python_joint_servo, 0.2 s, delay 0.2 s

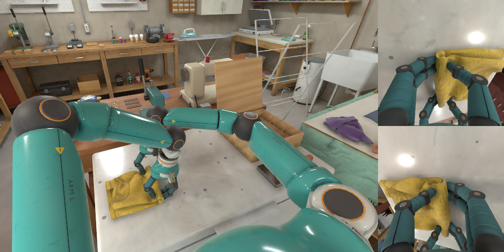R joints 118 37 -72 75 -81 81 -26, 570 47 872, 0 24 -97, 0 -97 -24, 17, tips 0 -18 145, 12 16 147, -12 16 147. L joints 154 38 -116 106 -64 69 170, 449 40 871, 8 23 -97, 3 97 24, 18, tips 0 20 145, 12 -16 146, -12 -16 147. Torso joints 356. Base. Camera -8 133 1424, 77 -35 -53, -41 -91 0
right.servo_j([2.068, 0.638, -1.264, 1.305, -1.421, 1.416, -0.453])
right.gripper.move(0.017)
right.move_thumb(0.000, -0.018, 0.145)
right.move_index(0.012, 0.016, 0.147)
right.move_middle(-0.012, 0.016, 0.147)
left.servo_j([2.685, 0.655, -2.030, 1.846, -1.112, 1.207, 2.976])
left.gripper.move(0.018)
left.move_thumb(0.000, 0.020, 0.145)
left.move_index(0.012, -0.016, 0.146)
left.move_middle(-0.012, -0.016, 0.147)
torso.move(0.356)
base.move(0.000, 0.000, 0.000)

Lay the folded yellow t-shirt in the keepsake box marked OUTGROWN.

right.servo_j([2.069, 0.618, -1.271, 1.286, -1.426, 1.416, -0.452])
right.gripper.move(0.000)
right.move_thumb(0.000, -0.019, 0.145)
right.move_index(0.012, 0.008, 0.146)
right.move_middle(-0.012, 0.008, 0.146)
left.servo_j([2.683, 0.668, -2.038, 1.859, -1.122, 1.201, 2.976])
left.gripper.move(0.000)
left.move_thumb(0.000, 0.012, 0.146)
left.move_index(0.012, -0.009, 0.147)
left.move_middle(-0.012, -0.007, 0.146)
